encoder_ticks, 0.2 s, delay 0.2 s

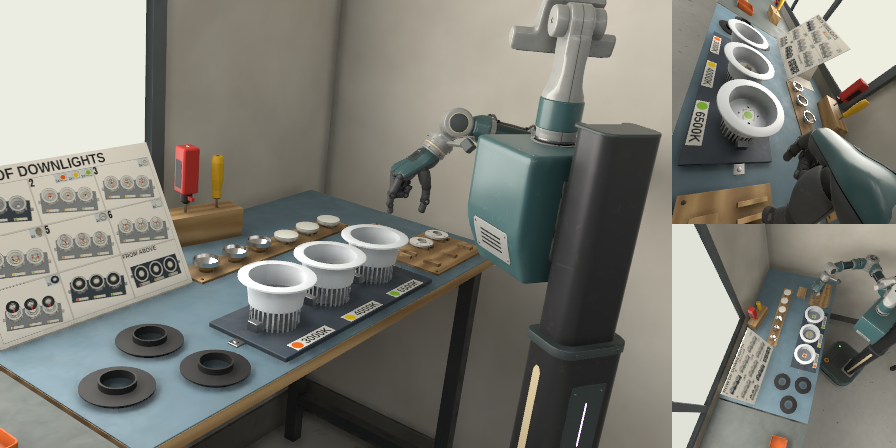R joints 80 38 -76 105 98 -64 -23, 478 28 125, 0 0 -100, 5 100 0, 42, tips 15 7 124, 15 86 126, 7 44 74, -10 40 66, -21 39 59. Torso joints 644. Base. Camera -1002 878 664, 86 -39 -33, -39 -92 9
2955,2476,1178,3244,3159,1316,1786,42,15,7,124,15,86,126,7,44,74,-10,40,66,-21,39,59,644,0,0,2048

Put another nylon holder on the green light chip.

2925,2534,1194,3114,3243,1273,1569,42,15,8,124,15,85,125,7,44,74,-10,41,66,-21,39,59,641,0,0,2048
